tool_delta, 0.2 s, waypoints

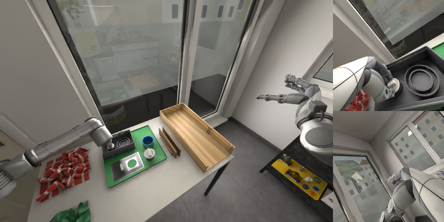R 394 207 386, -29 17 94, 87 -37 34, 104, tips 9 -10 133, 25 112 135, 7 113 135, -11 113 131. L -370 659 455, -2 100 1, 65 2 -76, 24, tips 15 -31 134, 26 -71 135, 6 -70 135, -11 -45 67. Base. Camera 720, 0 64 77, 100 0 0

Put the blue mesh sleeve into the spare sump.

R500500500500500500500 L503501471498500499515t499509500i500491500m500490500r500501503 B500500500
